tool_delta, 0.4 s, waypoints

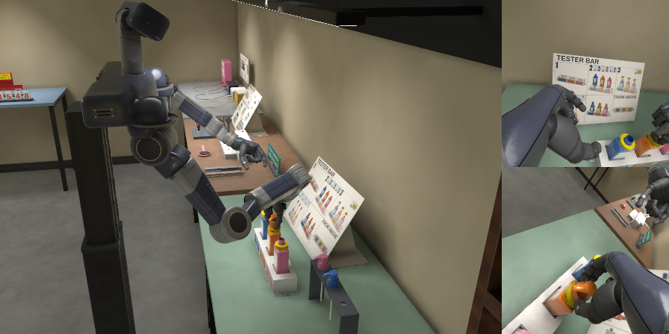R 76 775 1393, 0 100 0, -47 0 88, 28, tips 15 25 124, 24 68 125, 6 68 125, -10 40 66, -21 39 60. L 14 669 1651, 26 67 -70, -94 0 -35, 37, tips 15 -11 124, 15 -83 125, 6 -43 74, -10 -41 66, -22 -39 59. Base. Camera 1797, 0 38 93, 100 1 0

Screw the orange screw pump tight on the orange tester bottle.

R501500503500500546480t506541481i497477492m499479489r500500496l501501496 L500499500t500500500i500499500m500500499r500500500l500500500 B500500500
